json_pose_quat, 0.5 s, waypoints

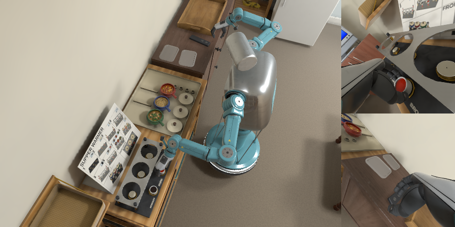R 355 -438 178, 0 0 -100, 99 16 0, 37, tips 15 21 124, 24 73 125, 7 73 125. L 395 640 44, 0 -1 -100, -26 -97 1, 37, tips 14 -18 125, 23 -71 126, 6 -70 126. Base. Camera 165 1256 1579, 17 -54 -82, -94 -33 3
{"right": {"position": [0.355, -0.438, 0.178], "rotation": [0.001, 0.646, 0.763, 0.000], "gripper": 0.037, "thumb": [0.015, 0.021, 0.124], "index": [0.024, 0.073, 0.125], "middle": [0.007, 0.073, 0.125]}, "left": {"position": [0.395, 0.640, 0.044], "rotation": [0.003, 0.991, -0.131, -0.002], "gripper": 0.037, "thumb": [0.014, -0.018, 0.125], "index": [0.023, -0.071, 0.126], "middle": [0.006, -0.070, 0.126]}, "base": [0.000, 0.000, 0.000]}

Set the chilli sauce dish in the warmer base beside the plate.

{"right": {"thumb": [0.015, 0.020, 0.124]}, "left": {"position": [0.395, 0.639, 0.035], "gripper": 0.023, "thumb": [0.016, -0.033, 0.122], "index": [0.023, -0.063, 0.124], "middle": [0.007, -0.063, 0.124]}}
